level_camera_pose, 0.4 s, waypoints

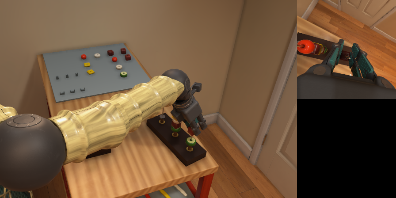R 193 669 784, 42 86 27, 55 0 -83, 25. Base. Camera 803, 3 59 81, 100 -5 0
R548667446542586527555500417025 B500500500

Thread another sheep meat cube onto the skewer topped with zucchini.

R548675446543586528555500417022
